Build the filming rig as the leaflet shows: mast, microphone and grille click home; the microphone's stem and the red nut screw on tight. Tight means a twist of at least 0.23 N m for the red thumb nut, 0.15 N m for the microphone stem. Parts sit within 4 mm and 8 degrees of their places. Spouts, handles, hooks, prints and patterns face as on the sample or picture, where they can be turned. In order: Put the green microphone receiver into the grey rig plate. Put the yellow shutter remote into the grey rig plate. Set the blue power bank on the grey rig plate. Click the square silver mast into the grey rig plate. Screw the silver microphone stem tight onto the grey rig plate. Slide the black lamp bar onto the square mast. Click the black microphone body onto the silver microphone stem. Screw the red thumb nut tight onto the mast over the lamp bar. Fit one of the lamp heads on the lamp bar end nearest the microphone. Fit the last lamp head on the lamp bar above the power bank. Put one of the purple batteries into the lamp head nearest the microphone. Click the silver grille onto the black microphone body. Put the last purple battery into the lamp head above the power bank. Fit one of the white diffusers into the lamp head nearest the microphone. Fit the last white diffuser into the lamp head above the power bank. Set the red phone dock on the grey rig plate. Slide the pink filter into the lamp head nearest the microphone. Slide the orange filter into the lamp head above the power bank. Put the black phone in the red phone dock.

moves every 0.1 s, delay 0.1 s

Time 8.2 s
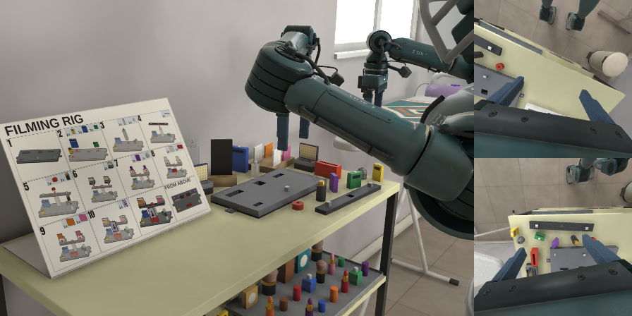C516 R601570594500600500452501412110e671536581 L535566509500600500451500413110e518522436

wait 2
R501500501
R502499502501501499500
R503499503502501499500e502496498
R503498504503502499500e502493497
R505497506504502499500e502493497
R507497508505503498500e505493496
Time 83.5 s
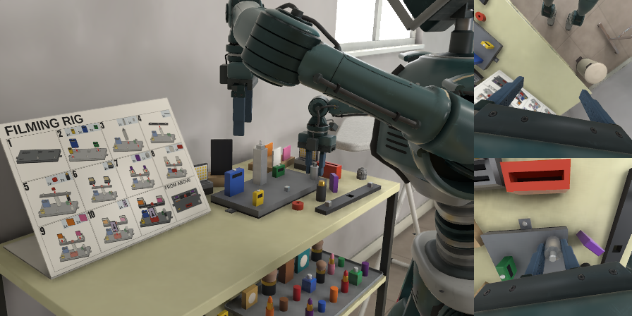C516 R566621621499600499585500448028e637556597 L506553489500600500485500401110e516509414

R500500500500503500500
R500500500500519500493
R500500500500537500500e500503499
R500500500500547500504
R500500500499549500500e500505499
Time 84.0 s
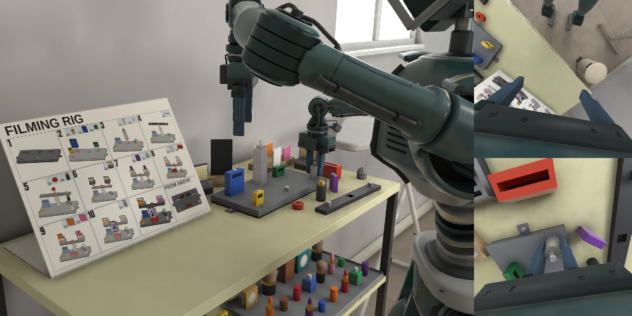C516 R566621621499600499563500422028e637557597 L506553489500600500485500401110e516509414

R501500500499552500500
R501500500499552500500e502508497
R502500500499535499500
R502500500500519499500
hold
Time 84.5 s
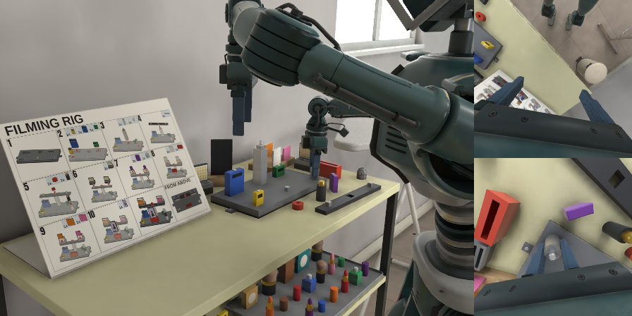C516 R565621621498600500503500400028e637559596 L506553489500600500485500401110e516509414

hold
R503500500499505499510
hold
hold
hold
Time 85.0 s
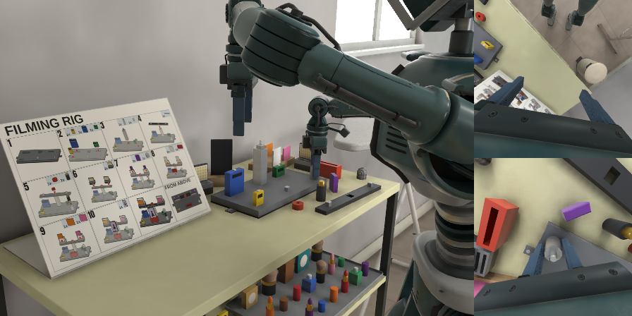C516 R566621621499600499498499400038e637559596 L506553489500600500485500401110e516509414

R499498500
R499491500
R499482500
R500472499500499500500
R501467498500497500500e504501498
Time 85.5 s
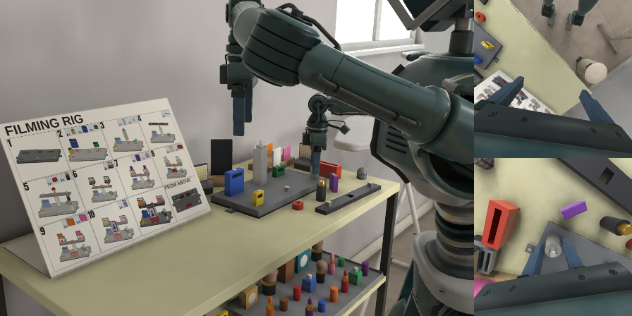C516 R566616621499600499497499400038e637558596 L506553489500600500485500401110e516509414

R506470491500493500500
R512477482500489500515
R518486475500485500500
R520492472500482500500
R521497470500481500500
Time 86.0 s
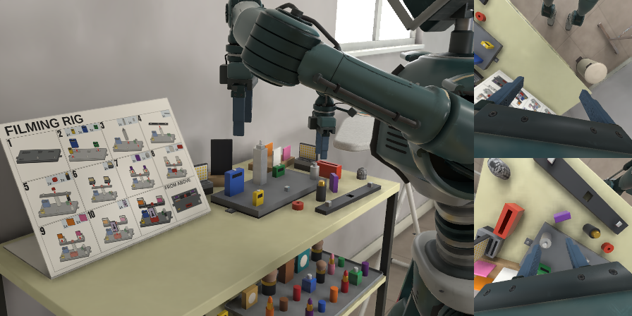C516 R572604613499600500515500401053e645560591 L506553489500600500485500401110e516509414

R522500470500481500500e525498482
R522503470500481500500
R521507471500481499500e524492482
R519515473500481499500e523488483
R517521477499482500500
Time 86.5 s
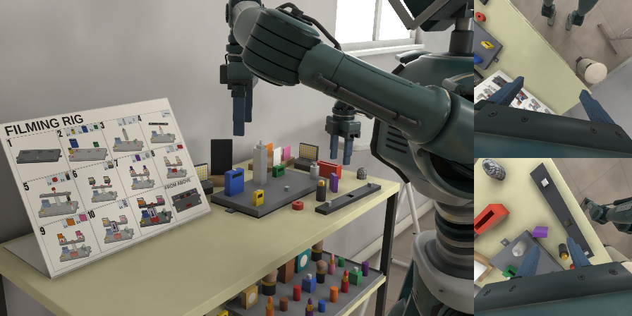C516 R583605597500600500548501412053e658557582 L506553489500600500485500401110e516509414

R514527482499483500500
R510530488500484500500e509490493
R505528493500488500500e503486501
R502522497500493500500e499490504
R501512500500497500500
